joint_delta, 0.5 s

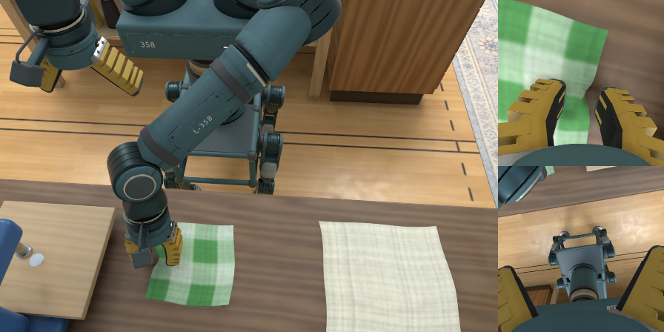R joints -36 30 -21 97 -10 61 22, 532 -65 277, 0 0 -100, 0 -100 0, 87. L joints 7 73 37 74 -83 55 64, 691 7 25, 29 2 -96, 5 -100 0, 31. Torso joints 87. Camera 909 204 671, -54 -7 -84, -8 100 -3

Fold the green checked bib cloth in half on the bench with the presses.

R501501500499500500499500 L499512492496494490504498
